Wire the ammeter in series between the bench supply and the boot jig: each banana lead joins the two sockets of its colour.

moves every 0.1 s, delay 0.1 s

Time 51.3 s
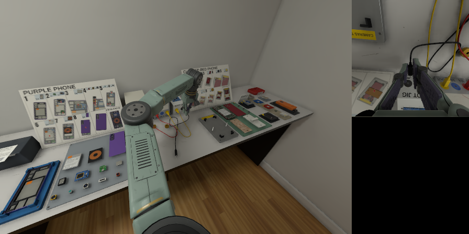C537 R517612407492598517411501454011e468564326

R497501505
R499500502
hold
hold
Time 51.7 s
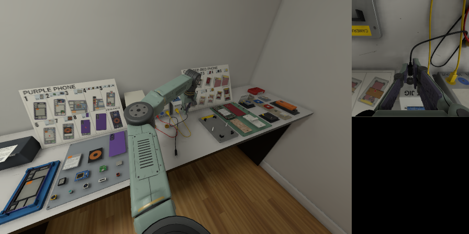C537 R515613412492598519408500461011e469565326

hold
R499500502
R498499505500501500500
R497499506
R496500507
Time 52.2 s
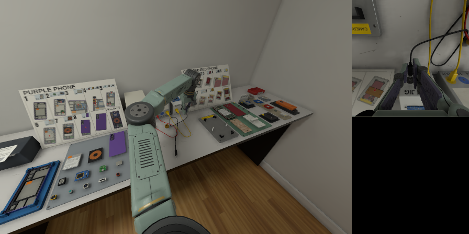C537 R515613412492598519408500461011e470565327

R495500508501499501500
R495500509502499501500
R494500510
R494500509
